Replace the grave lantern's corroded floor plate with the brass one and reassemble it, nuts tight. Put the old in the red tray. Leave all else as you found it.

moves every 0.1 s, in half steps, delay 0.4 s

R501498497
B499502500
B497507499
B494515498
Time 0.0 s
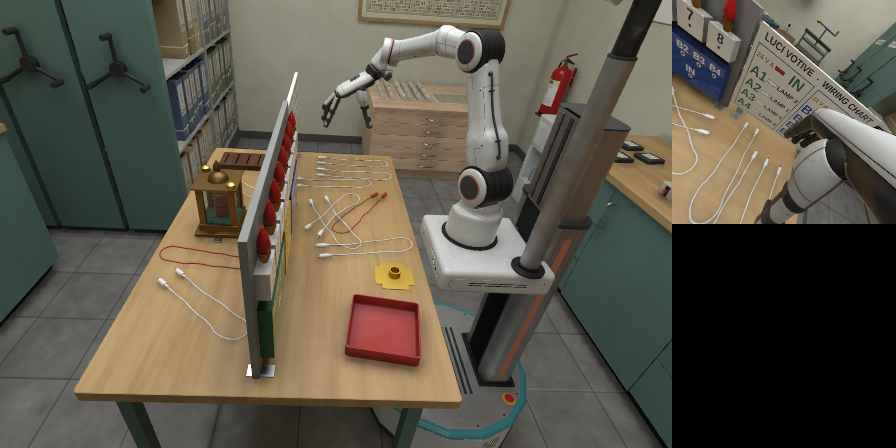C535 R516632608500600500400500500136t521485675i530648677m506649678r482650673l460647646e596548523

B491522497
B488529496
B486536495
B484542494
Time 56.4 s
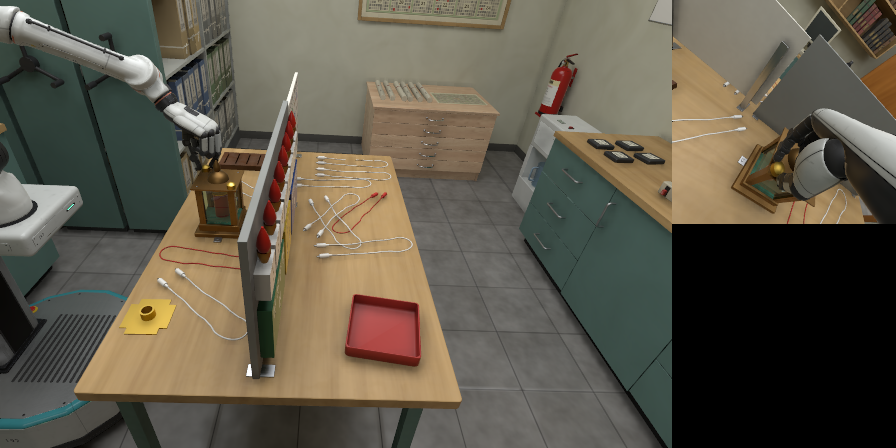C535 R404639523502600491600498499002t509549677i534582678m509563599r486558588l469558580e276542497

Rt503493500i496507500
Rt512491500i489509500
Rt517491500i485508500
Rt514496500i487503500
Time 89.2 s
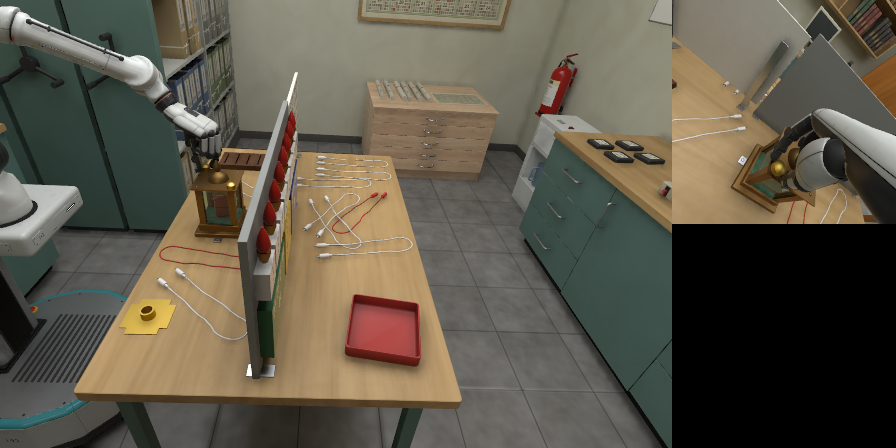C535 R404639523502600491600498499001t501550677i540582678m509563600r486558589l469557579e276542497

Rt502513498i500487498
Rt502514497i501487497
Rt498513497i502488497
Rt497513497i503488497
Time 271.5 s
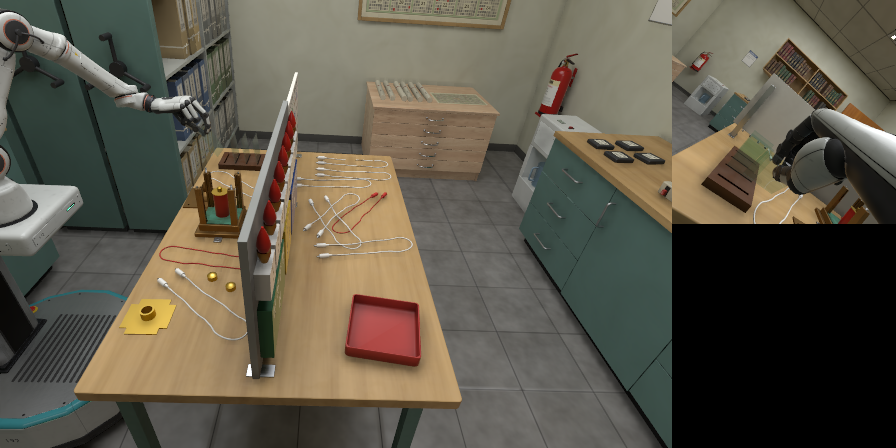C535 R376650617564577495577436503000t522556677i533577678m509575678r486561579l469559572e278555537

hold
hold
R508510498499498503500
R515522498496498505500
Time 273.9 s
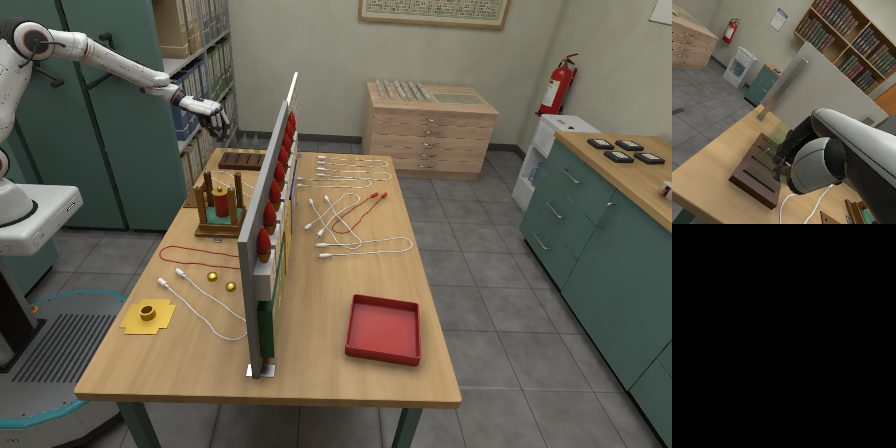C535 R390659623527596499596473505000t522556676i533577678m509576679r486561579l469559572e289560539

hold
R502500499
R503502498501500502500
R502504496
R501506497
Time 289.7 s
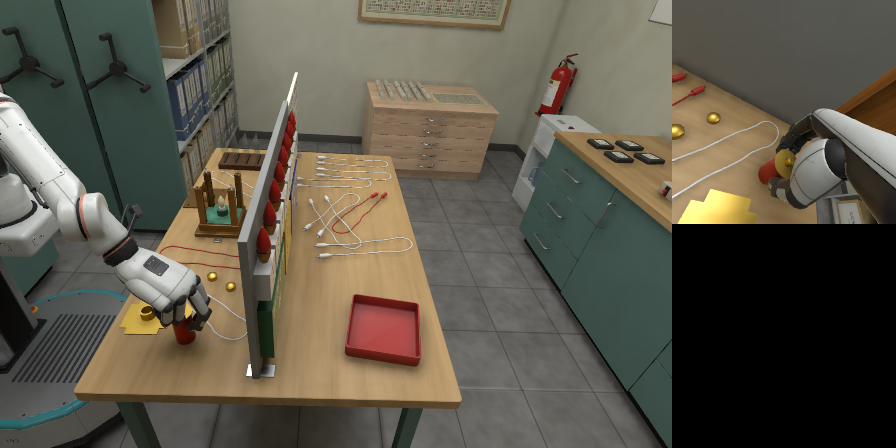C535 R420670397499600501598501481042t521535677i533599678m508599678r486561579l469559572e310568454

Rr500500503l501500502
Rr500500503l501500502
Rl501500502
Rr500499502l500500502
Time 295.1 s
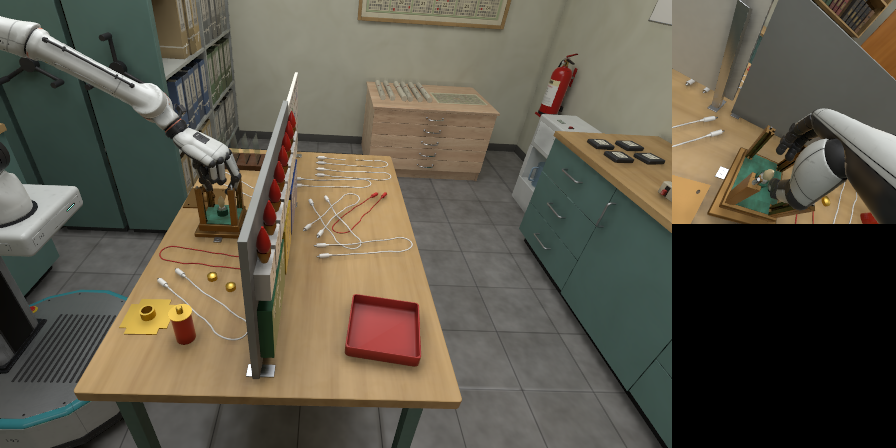C535 R416653510506600501599494484044t521534677i533599678m508600678r486557593l469556584e286545496

R497530499
R499512498
hold
hold
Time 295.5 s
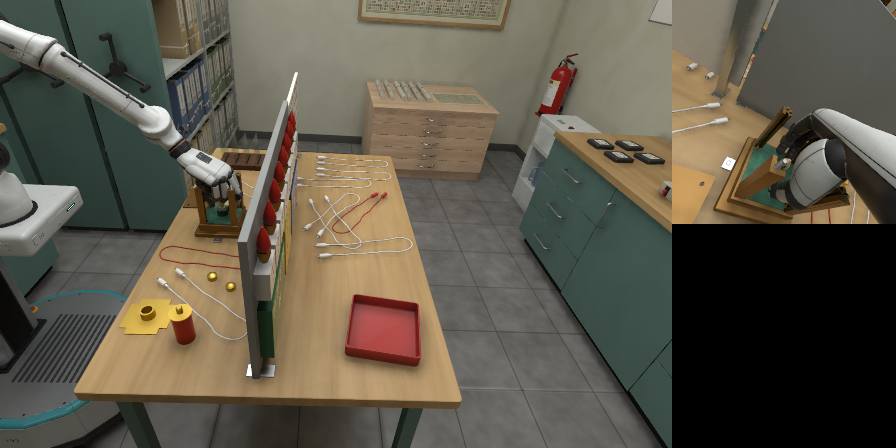C535 R416668511506600502599494484044t521534677i533599678m508600678r486557593l469556584e293548497

Rt500503500i500498500m501497500
Rt500508500i500492500m501491500
R497498499t500512500i500489500m500488500
Rt500511500i500489500m500488500
Rt500502500m500494500
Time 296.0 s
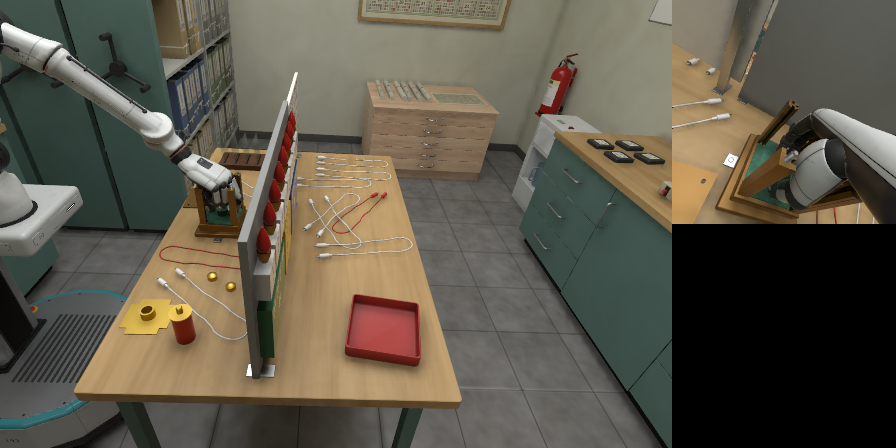C535 R416671511506600501599494484044t521534677i533599678m508600678r486557593l469556584e296549497

Rt500504498i500499499m500497498
Rt501514495i499495498m499494496r500500497l501500497
Rt502524493i498492497m499490495r500500496
Rt502525492i498490497m499488495r500500496l501501496
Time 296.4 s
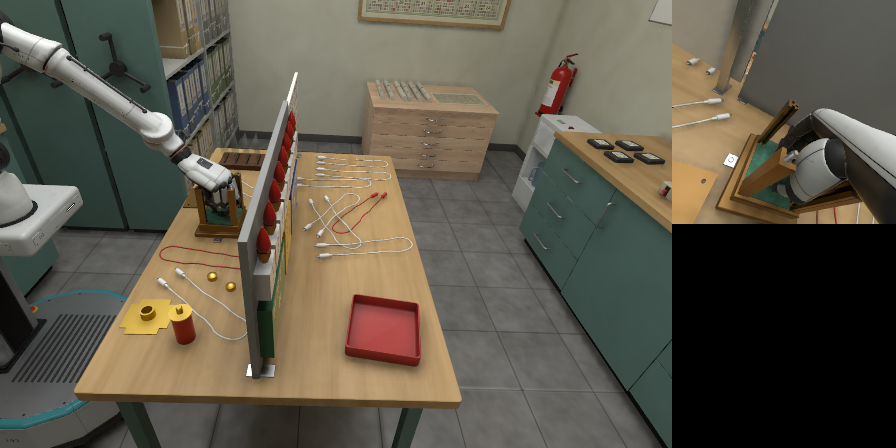C535 R416671511507600501599494484027t521542677i534590678m509590679r486557593l469556584e295549497

Ri498489497r500500496l501501496
Rr500500496
Rr500501496l501501497
Rm500488495r500501496l500501497
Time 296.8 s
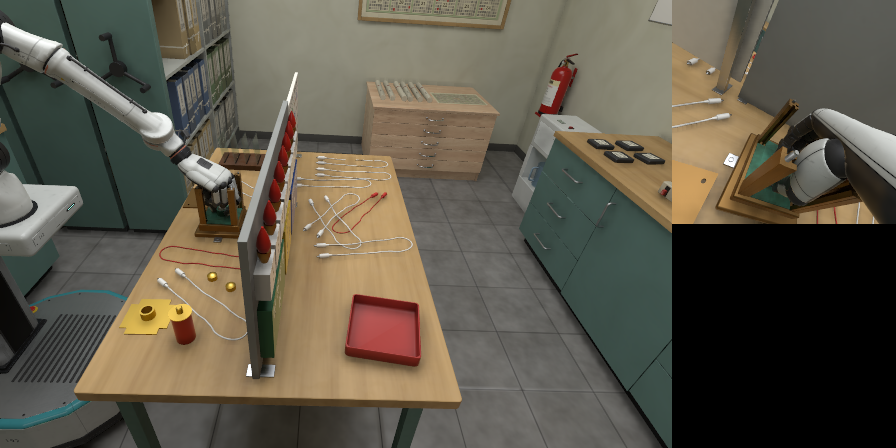C535 R416671511506600501599494484025t522543676i534589678m509589678r486557591l470556582e295549498

R499494498
R499478498r499501496l500501497
R499454498
R499422498r499501497l500501497
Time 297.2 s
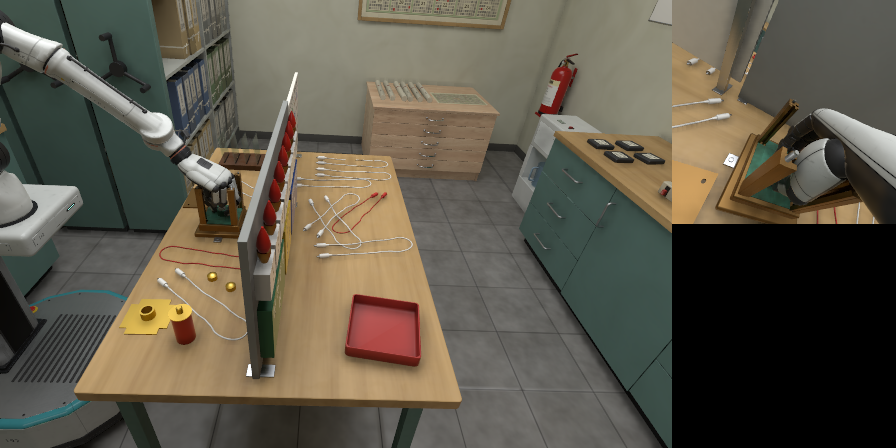C535 R416671511507600501599494484024t521544676i533589678m508589678r486557586l470557578e295549498

R497396499
R497382499r500502498
R499384498
R500386500
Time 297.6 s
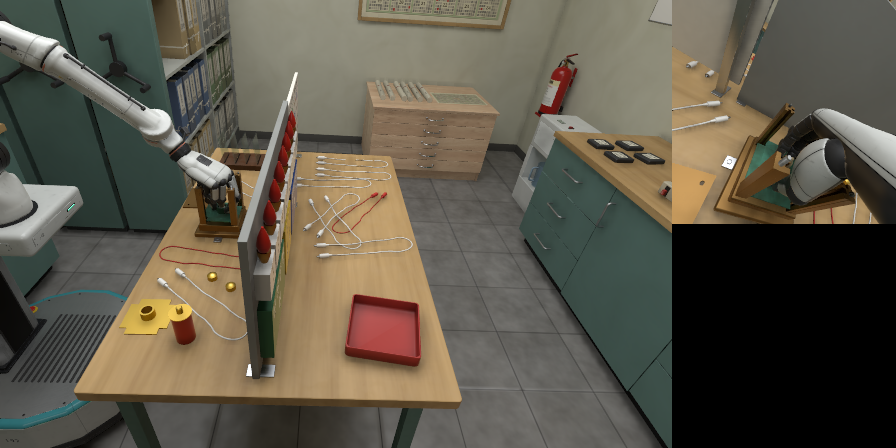C535 R416667510507600501598494484024t522544676i533589678m509589678r486558582l470559574e293548497

R499392494
R492416465
R487452433
R484478404
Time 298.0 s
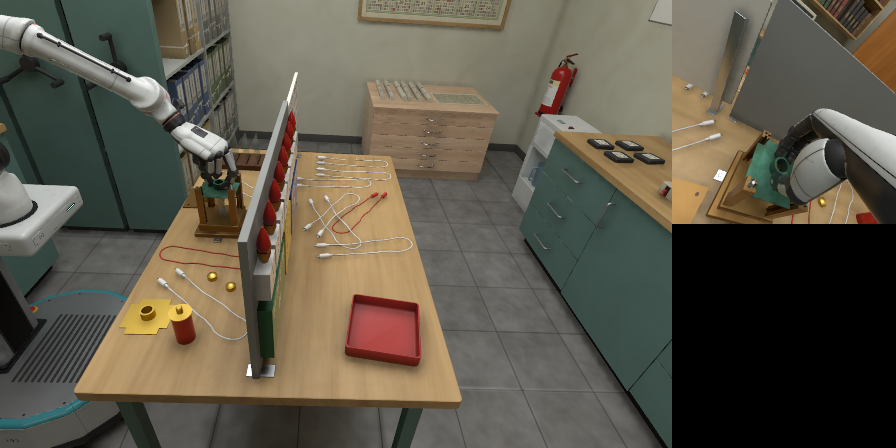C535 R416644510507600502598493484024t522544676i533589678m509589678r486560580l469559572e283544496

R480492395
R480496390
R479496389
R479498389
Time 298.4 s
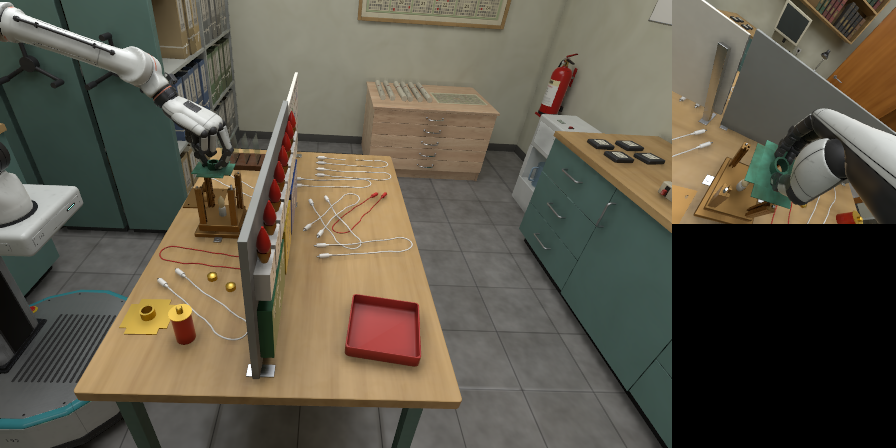C535 R415627503507600501599493484024t522544676i533589678m509589678r486560580l469559572e277542494

R480496390
R480496390
R479496393
R478498391
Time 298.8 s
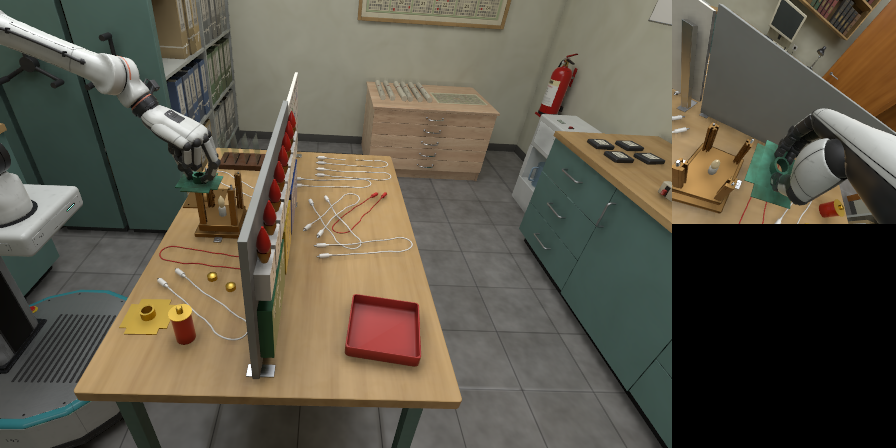C535 R411626480507600502599494485024t522544676i533589678m509589678r486560580l469559572e273542490

R479498389
R480496390
R479496393498500501500
R479496393t501523493i498488496r499501499
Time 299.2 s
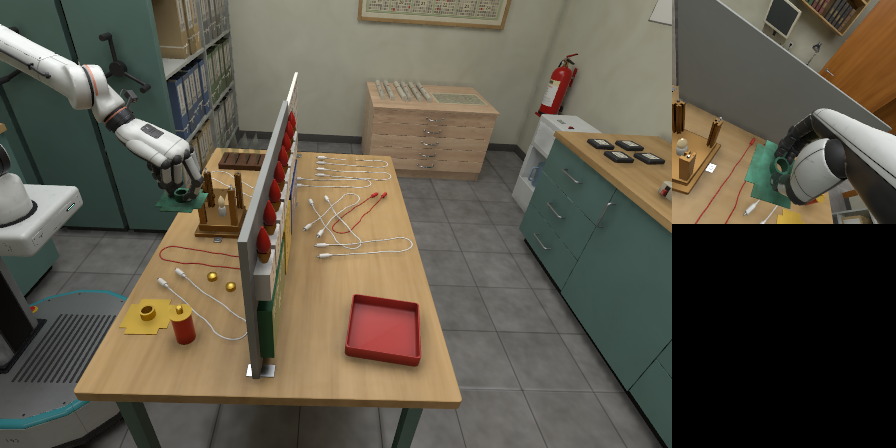C535 R407626456507600502599494485024t522544676i533589678m509589678r486560580l469559572e274542487

R480498390
R479498393
R479498393
R481498397
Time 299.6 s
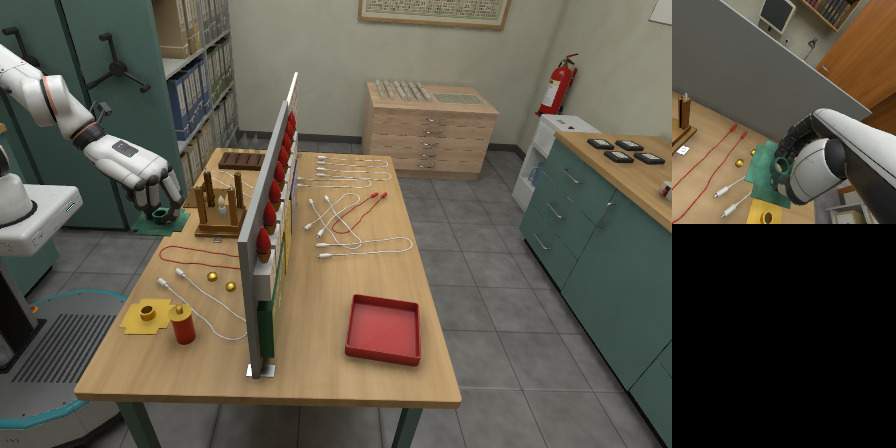C535 R403626432507600502599494485024t522544676i533589678m509589678r486560580l469559572e277543481

R481504399
R482514410
R485528425
R488544442
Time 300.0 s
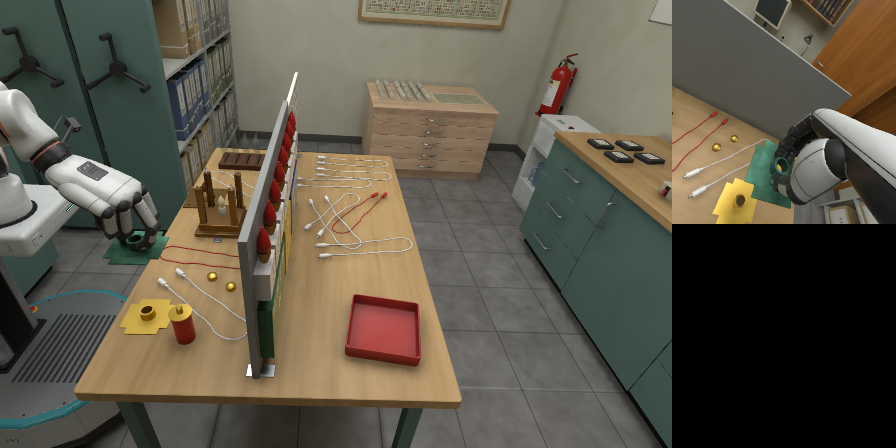C535 R398626407506600502599494485024t521544676i533589678m509589678r485561579l469559572e283546471

R489558455
R491574470
R495586484
R497596495
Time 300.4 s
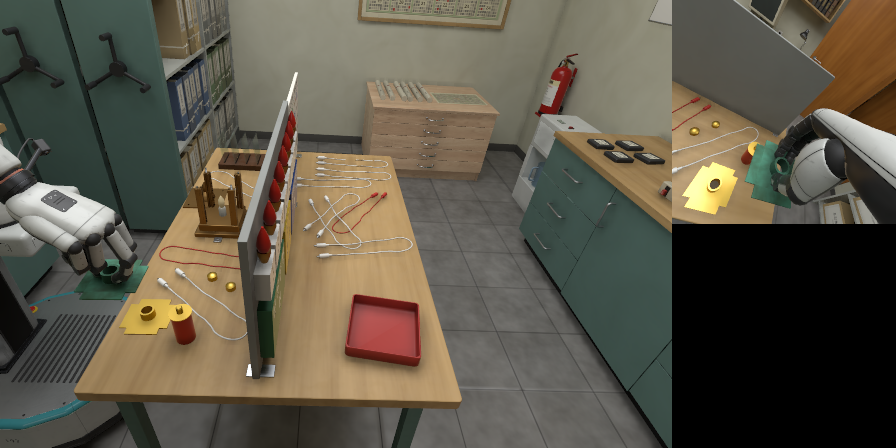C535 R395630387506600502599494485024t521544676i533589678m509589678r485561579l469559572e288552460

R498602501
R498606504
R497600507
R497576507
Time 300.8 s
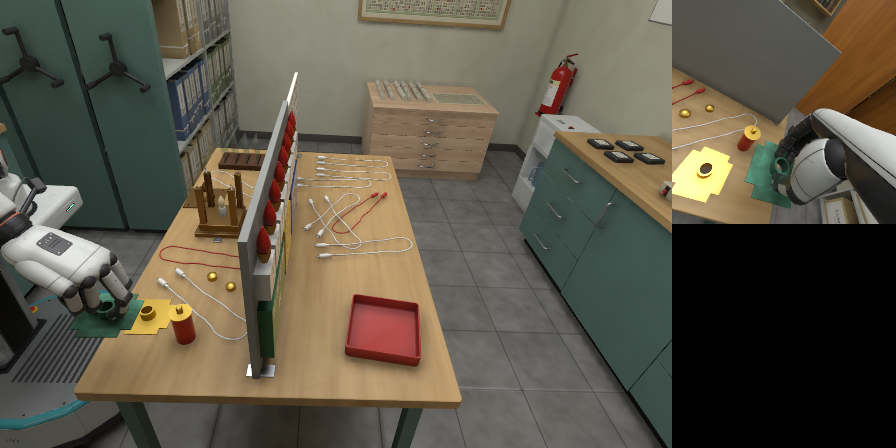C535 R394647379506600502599494485024t521544676i533589678m509589678r485561579l469559572e291557453

R499550505
R498522504
hold
hold
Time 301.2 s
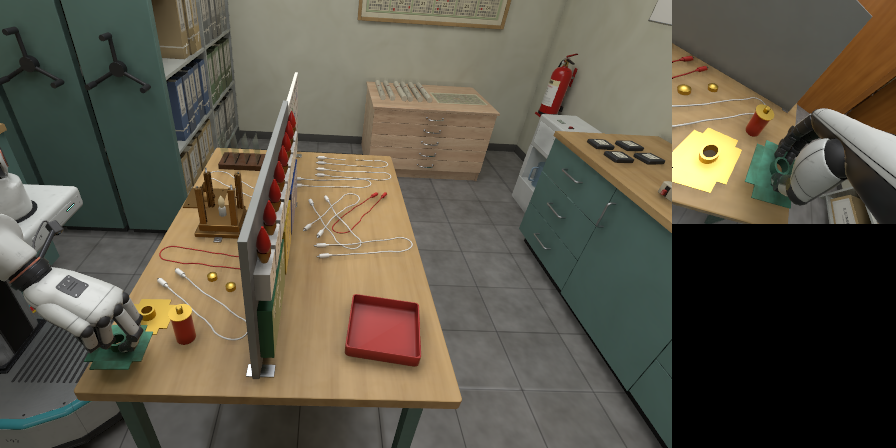C535 R394670379506600502599494485024t521544676i533589678m509589678r485561579l469559572e296562448

hold
hold
hold
R499494505
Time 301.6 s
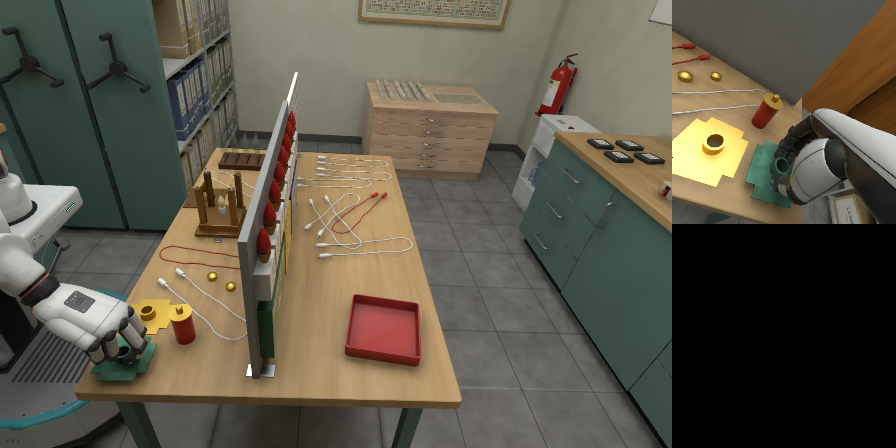C535 R393678379506600501599494485024t521544676i533589678m509589678r485561579l469559572e297564446

hold
hold
Rt503523493r500501500
R499496503
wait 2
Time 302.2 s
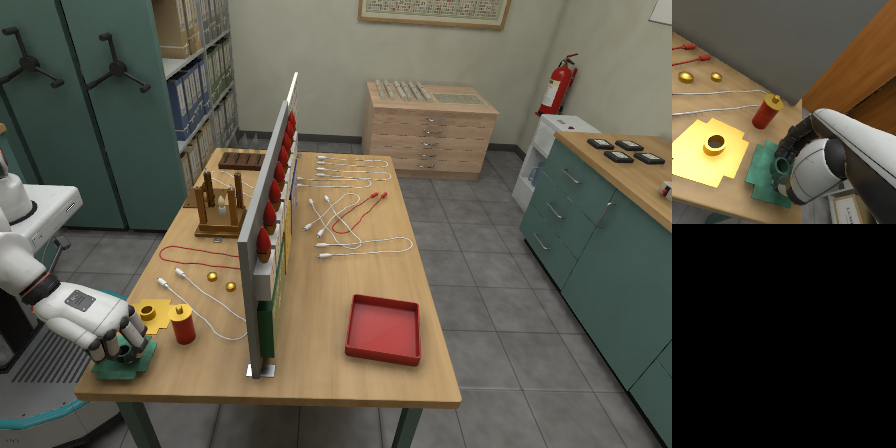C535 R394677380506600501599494485024t521544676i533589678m509589678r485561579l469559572e297564446

R496498500502500499500
R496500500502502499500
R496502500501504497500
R497502502
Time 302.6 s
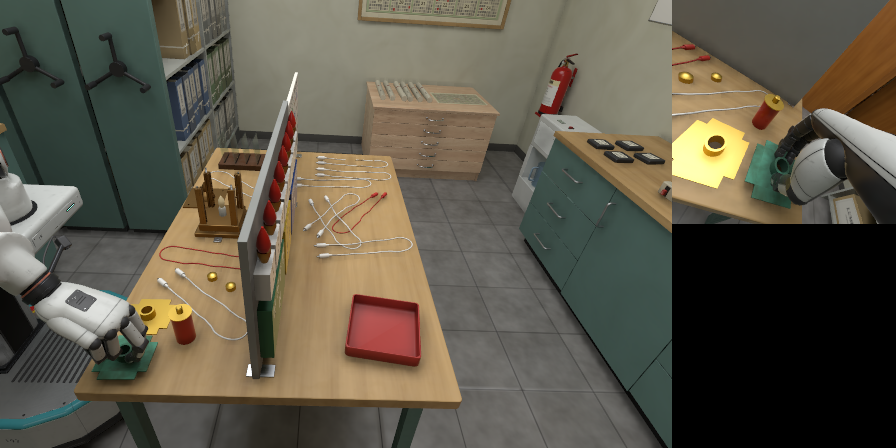C535 R394678380506600501599494485024t521544676i533589678m509589678r486561579l469559572e298564446

R497504502
R498506504
R498506504
R498504504
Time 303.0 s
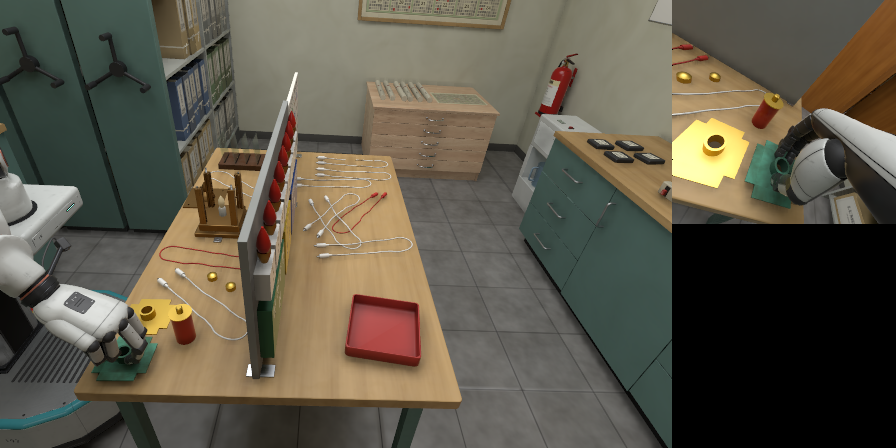C535 R393679379508600502598493483024t521544676i533589678m509589678r486561579l469559572e297564446

R497504502
R498504501
R498496501
hold
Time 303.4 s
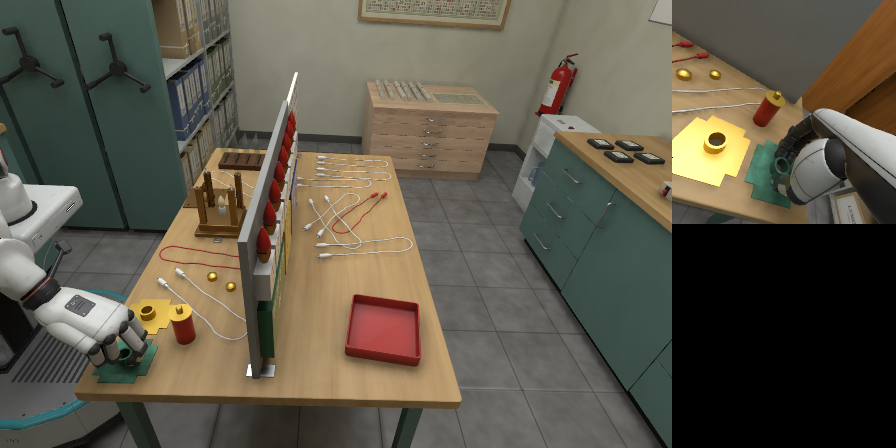C535 R393681380508600502598493483024t521544676i533589678m509589678r486561579l469559572e298565445

hold
hold
hold
hold
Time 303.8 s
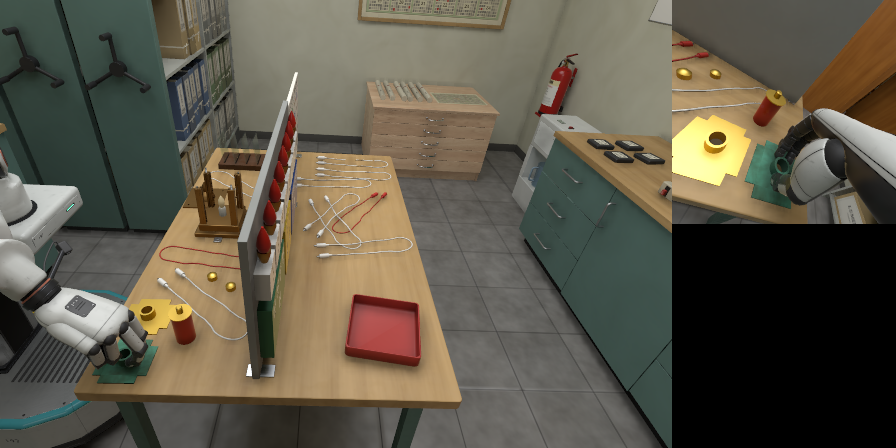C535 R393681380508600502598493483024t521544676i533589678m509589678r486561579l469559572e298565445

Rt502513497i499493498m500493498
Rt500501500i500499500m500499500
Rt500499500i500501500m500501500
Rt500499500i500502500m500502500
Rt500499500i500502500
Rt500498500i500502500m500502500
Rt500492500i500508500m500509500r500499502l500499502
Ri500507500r500499505l501497507
Rm500506500r500498505l501498505
Rt500499500r500497509l502497505
Rr500499505l501498504
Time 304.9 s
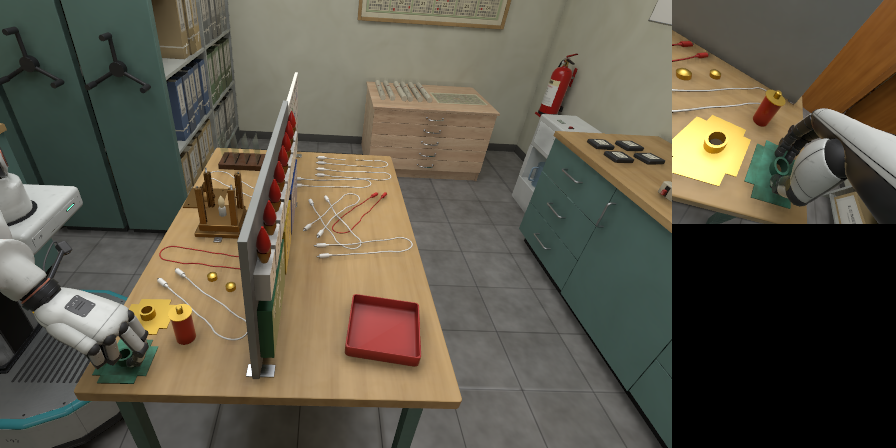C535 R393681379508600502598493483031t521540677i534592678m509592678r486561579l469559572e298565445

Rr500501505l501498504
Rt501500500r500500503
Rr500499504l500500502
Rr500499502l500501502
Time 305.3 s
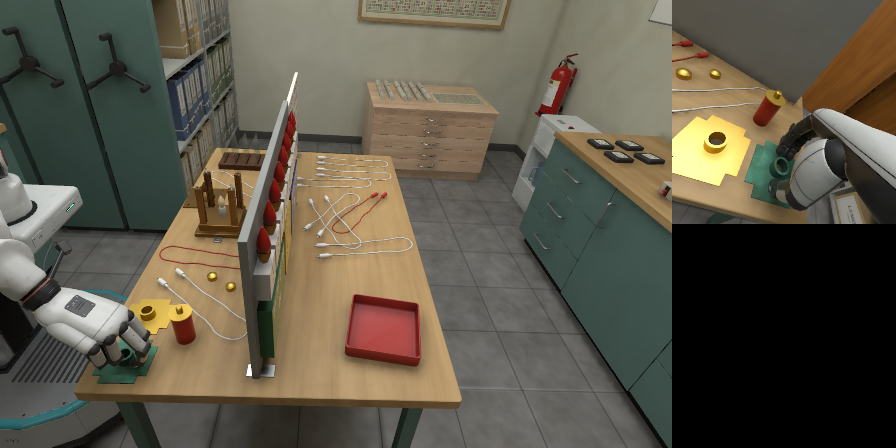C535 R393681379508600502598493483044t521534677i534599678m509600678r486558588l470556579e298565445

Rr500499502
hold
R499492503l501500501
R499478503
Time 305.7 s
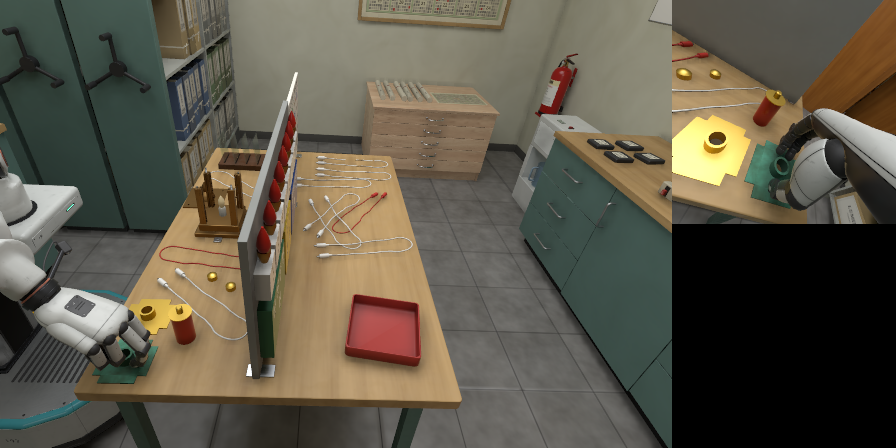C535 R393681379508600502598493483044t521534677i534599678m509600678r486558593l470554583e298565445

R497464511t500501500m500499500
R497456530
R497462556
R496478582499498503500
R495492595
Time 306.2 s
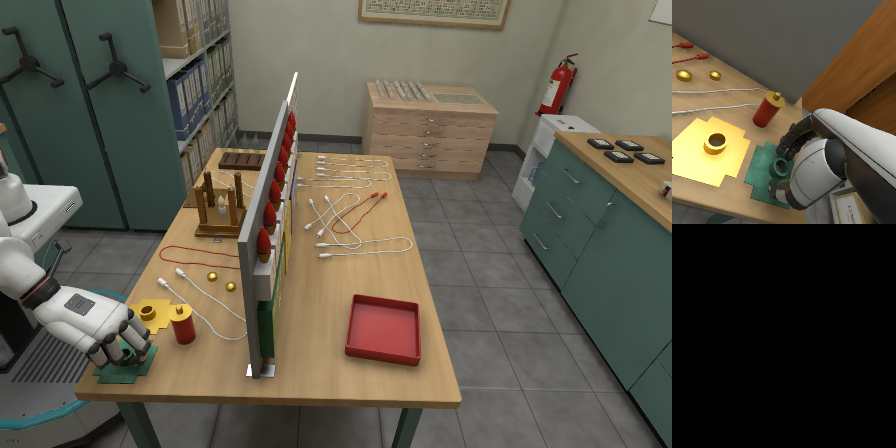C535 R393679380508600502598493483044t522534677i534599678m509600678r486557594l470555584e297564446

R496496596499496503500
R496498585
R496498563
R498498534
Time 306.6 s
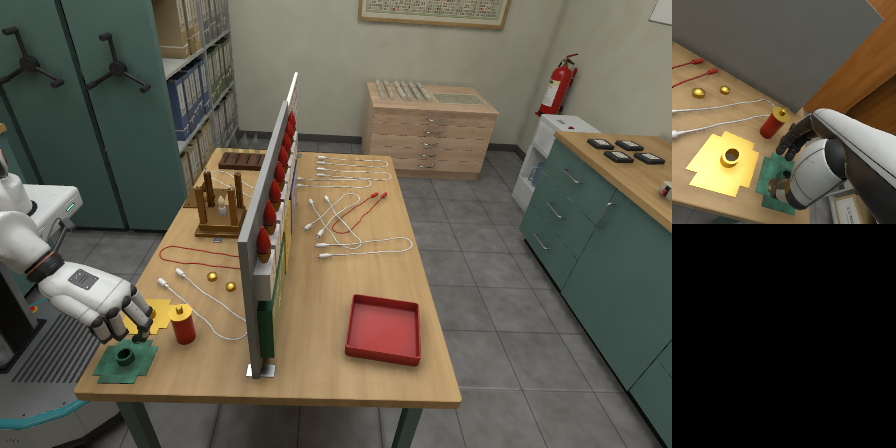C535 R393672391507600502598493483043t522534677i534599678m509599678r486557594l470555585e294557454

R498498513
hold
hold
hold
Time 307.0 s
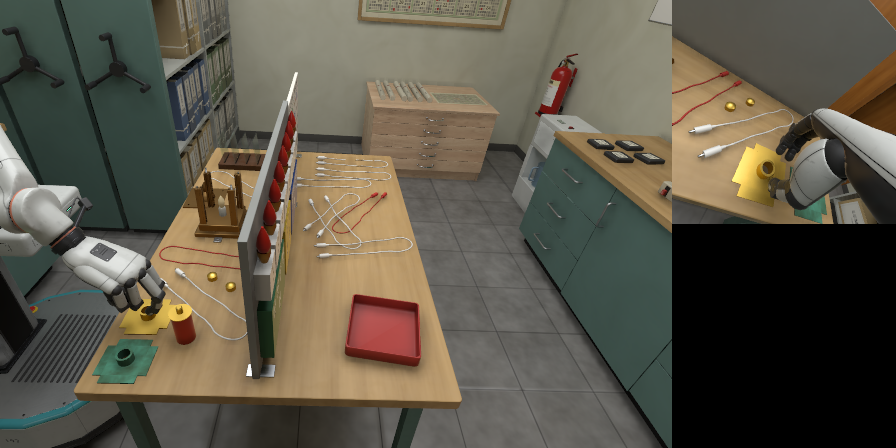C535 R392672409506600501599494485043t522534677i534599678m509599678r486557594l470555585e290551464

hold
hold
hold
R500500500
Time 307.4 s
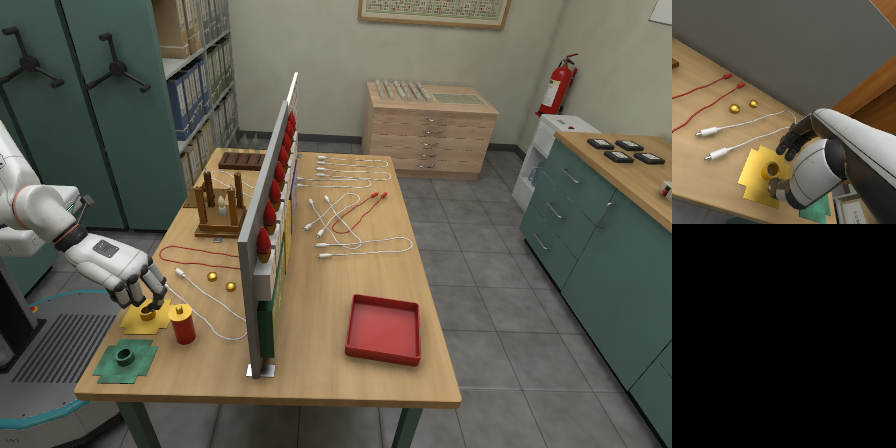C535 R392672410506600501599494485043t522534677i534599678m509599678r486557594l470555585e290551464

hold
R498498501
hold
R498498501
R502504503500498500500
R507508503
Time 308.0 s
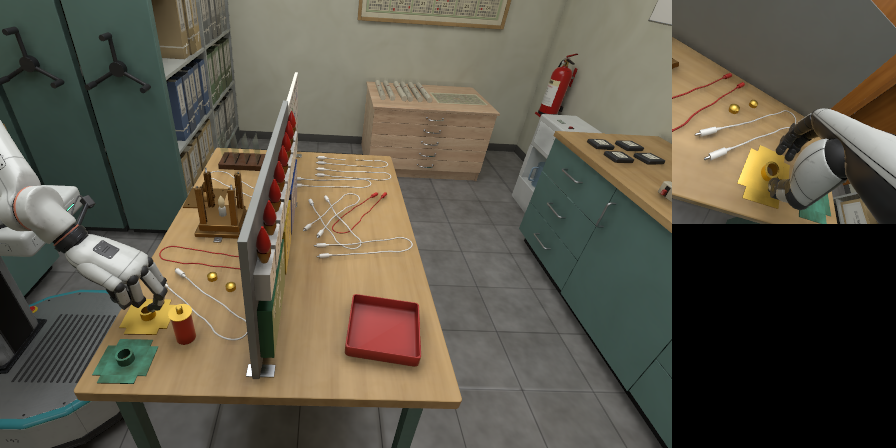C535 R392672410506600502599494485043t522534677i534599678m509599678r486557594l470555585e291551464

R507518503
R501526502
R498526501
R498518501
hold
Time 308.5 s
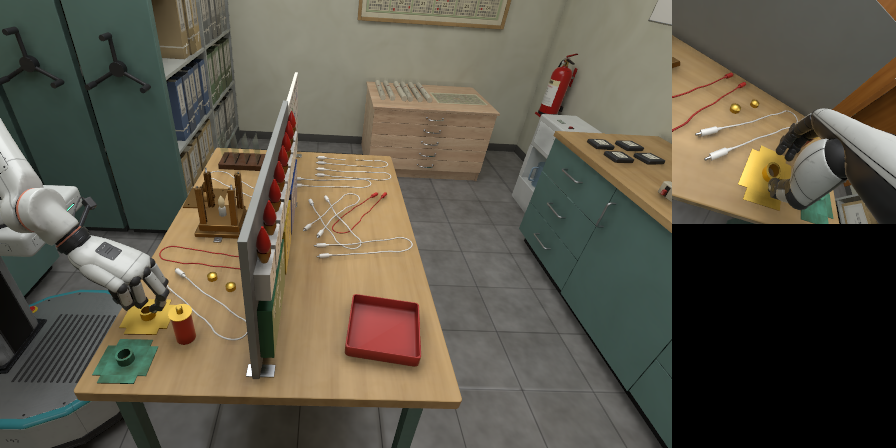C535 R393674410506600502599494486043t522534677i534599678m509599678r486557594l470555585e291552464

R498500501
hold
hold
hold
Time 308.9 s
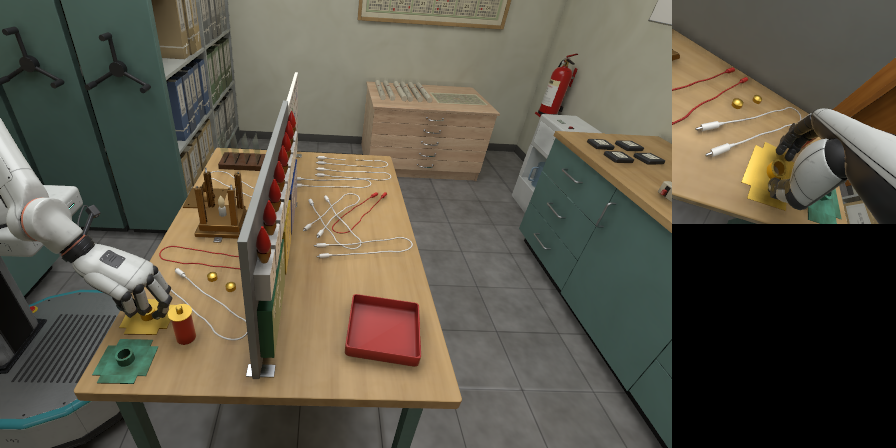C535 R394679411506600502599494486043t522535677i534599678m509599678r486557594l470555585e294554462

R498502501
R498504501
R498506501
R498508501
R498508501
R498508501
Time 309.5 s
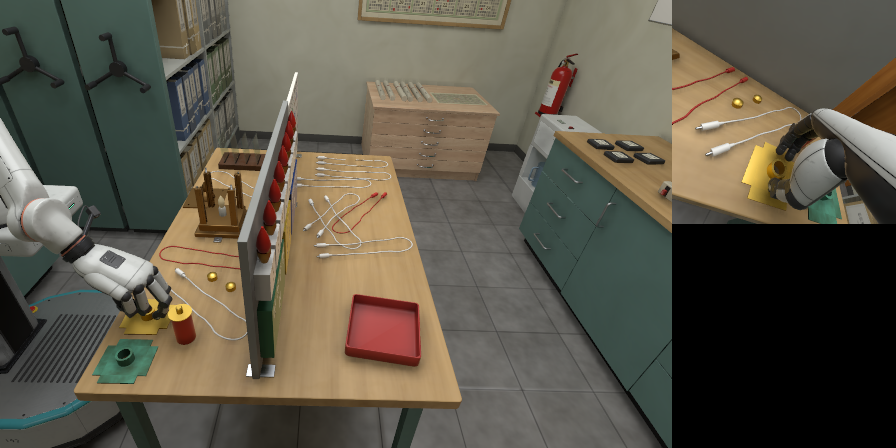C535 R394679411506600502599494486043t522535677i534599678m509599678r486557594l470555585e294554462

R498498501
hold
hold
hold
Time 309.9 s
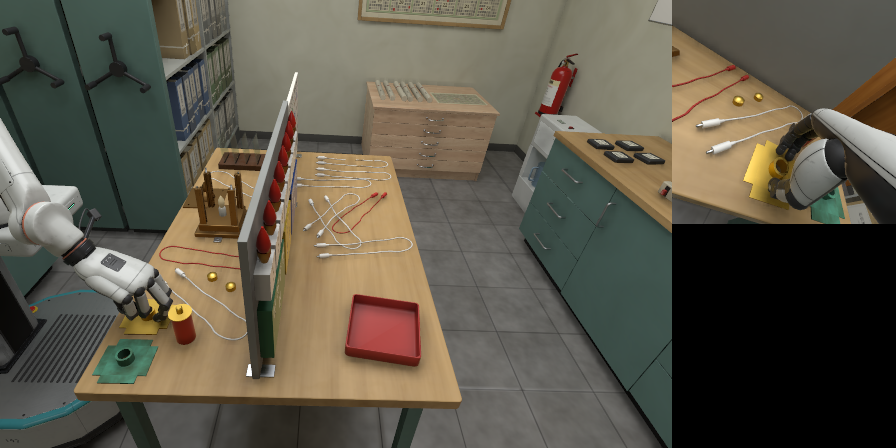C535 R394681410506600502599494486043t522534677i534599678m509599678r486557594l470555585e295555461

hold
Rt499499500
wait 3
R498500501
Rt500501500i500499500m500498500
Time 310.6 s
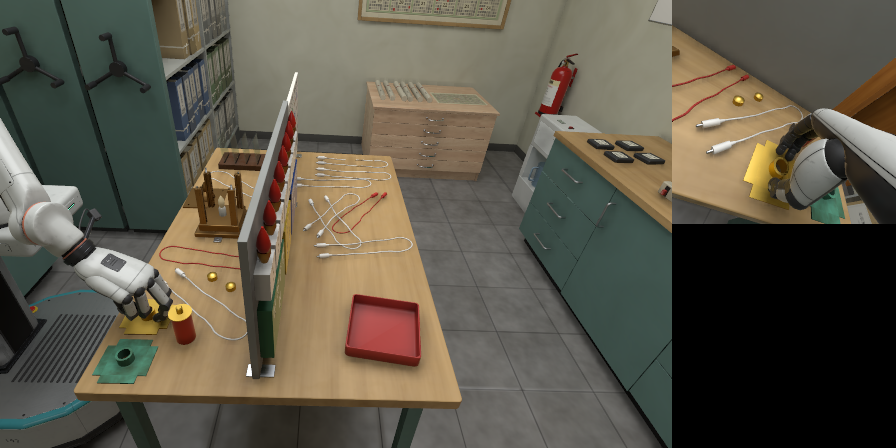C535 R394681410506600502599494486043t521534677i534599678m509599678r486557594l470555585e295555461

Rt500506500i500493500m500493500
Rt500512500i500488500m500487500
Rt500512500i500488500m500487500
Rt500511500i500494500m500494500
Rt500502499i499498499m500498499
Rt501512496i499494498m500495497r500501497l500501498
Rt502521493i498489496m500490495r500500496l501500496
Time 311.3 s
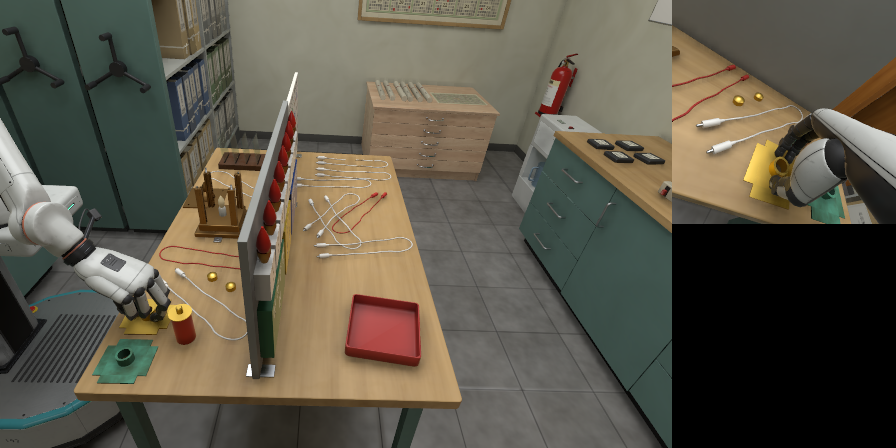C535 R393681411506600502599494486028t521541677i534590678m509589679r486557594l470555585e295555461

Rt502526492i498487496m499488494r500500496l501501496
Rt502525492i498488496r500500496l501501496
Rt502526492i498487496m499487495r500500496l501501496
Rt502525492m500488495r500500496
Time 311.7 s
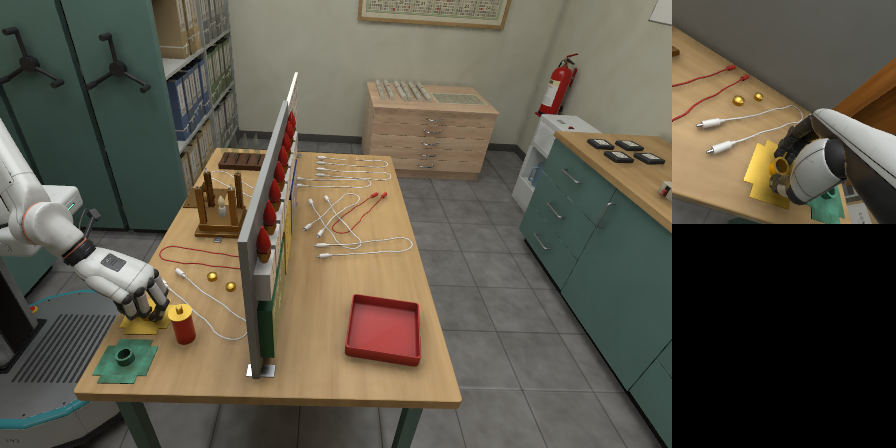C535 R394681410506600502599495486025t521542677i534589678m509588678r486557592l470556583e295555461

Rr500501496l500501497
R499498503499498498500r500501496l500501497
R499486503
R499468503r499501496l500501497
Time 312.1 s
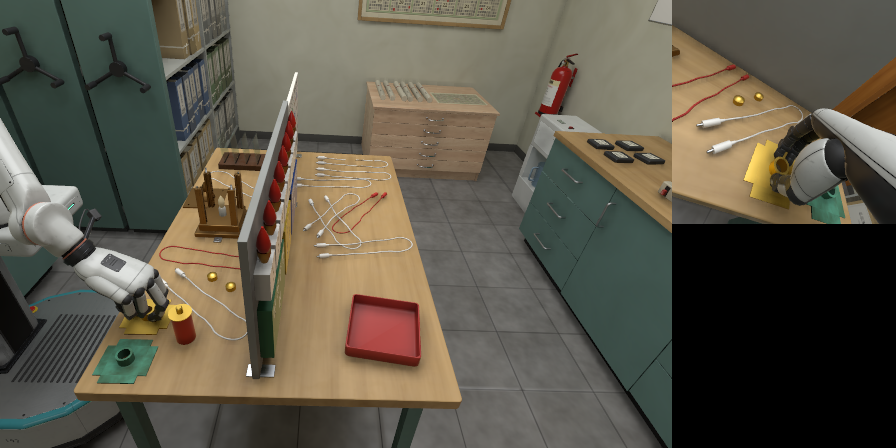C535 R393681411506600502599495486023t521543676i534588678m508587678r486557587l470557578e295555461

R505446523
R511432552
R516428572500502500500r500502499l500501499
R517430581
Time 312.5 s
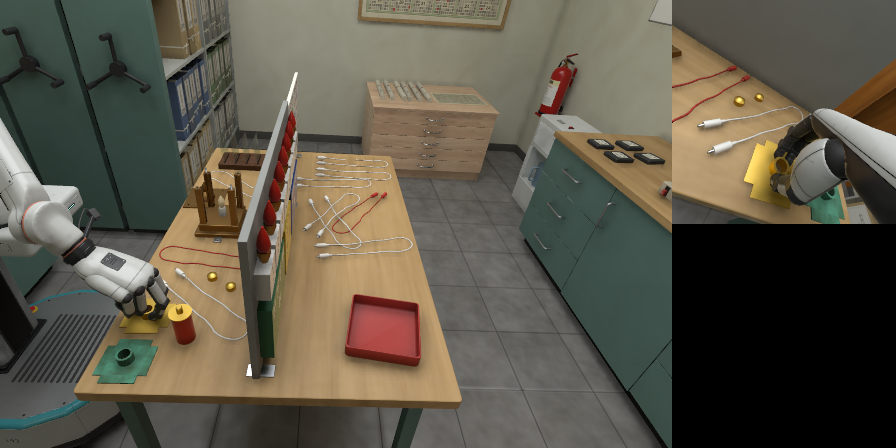C535 R394680411506600502599494487023t521543676i534588678m509587678r486558583l470558575e294554461

R517434586
R519434585r499502499
R518436583
R519434585
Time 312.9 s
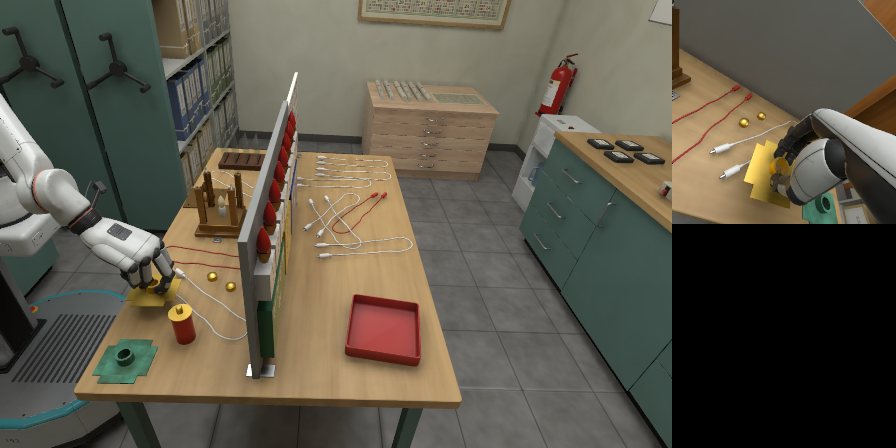C535 R396666422507600501599494486023t521543676i534588678m509587678r486559580l469559573e289549470

R519434585
R518434583
R517432586
R517434586503502501500
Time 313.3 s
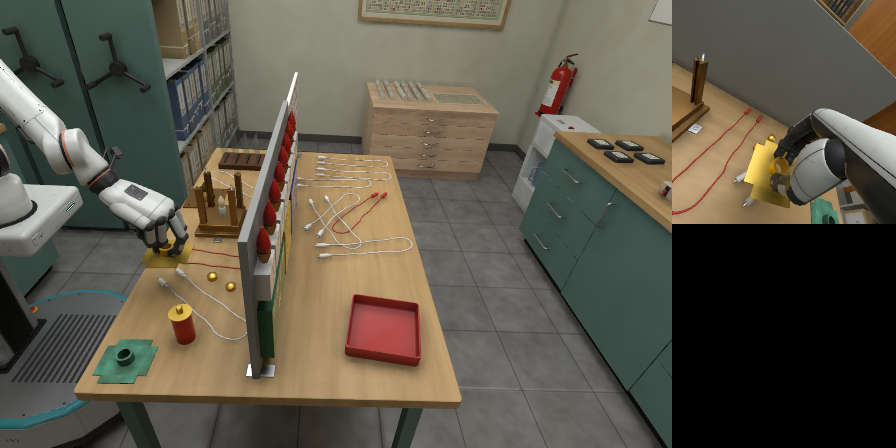C535 R401653441506600501599494486023t521543676i534588678m509587678r485561580l469559572e281544480

R518440587
R520448586500500500500
R519460589500500500500
R519470589
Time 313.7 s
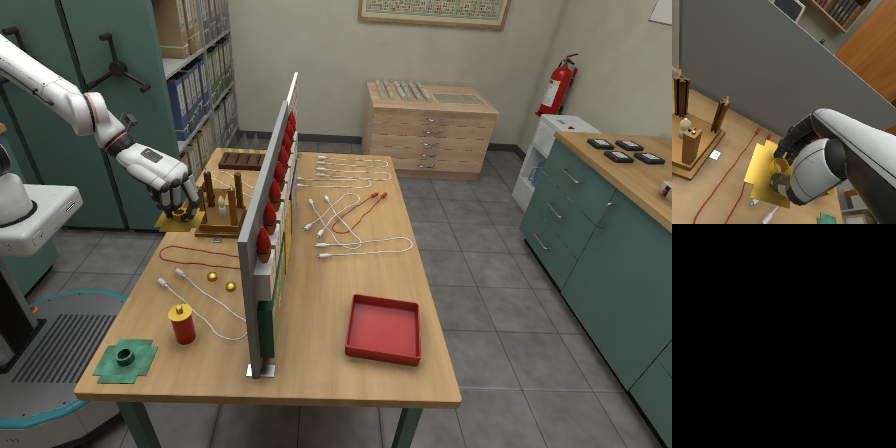C535 R405639460506600501599494485023t521543676i534588678m509587678r485561579l469559572e275542487

R519484592
R521494595
R519508596
R519516596502500499500
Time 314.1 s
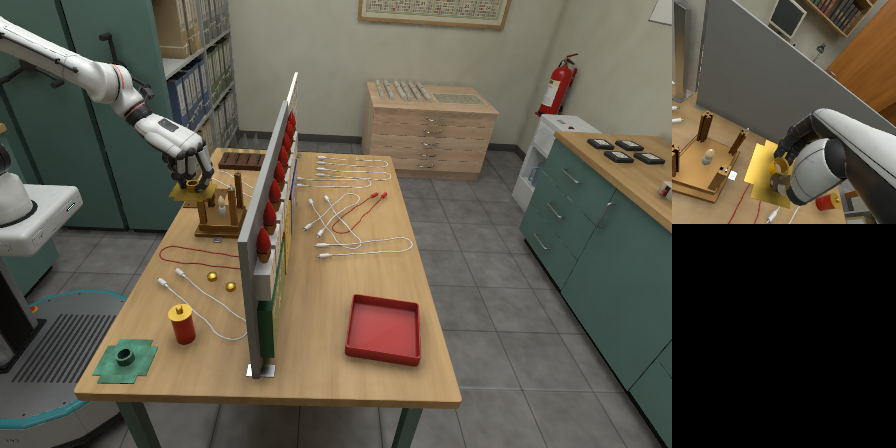C535 R409629479506600501599494484023t521543676i534588678m509587678r485561579l469559572e272542490

R516518579
R510512555502500499500
R502504527
R498498508
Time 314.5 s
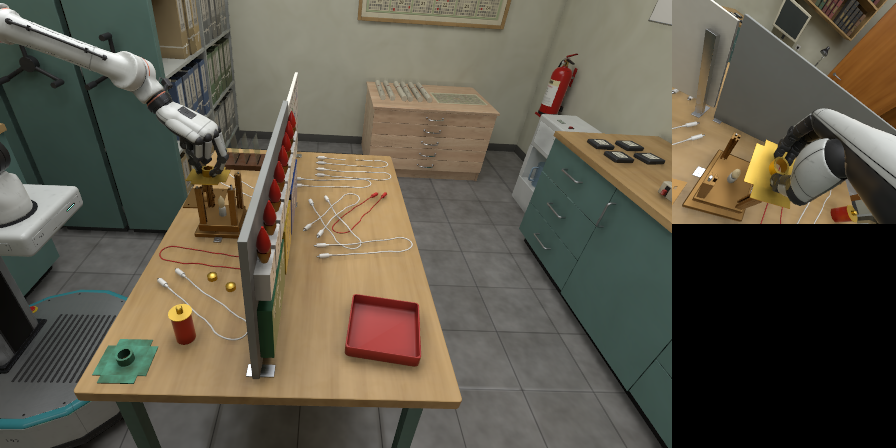C535 R414630500505600501599495484023t521543676i534588678m509587678r485561579l469559572e276542493

R499496498
hold
hold
hold
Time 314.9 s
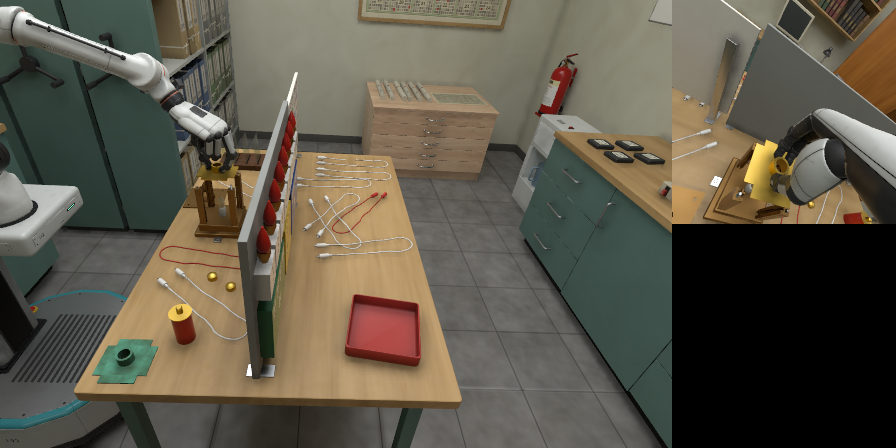C535 R416633511506600501598495483023t521543676i534588678m509587678r485561579l469559572e281543495

hold
R496494498
hold
R496496498
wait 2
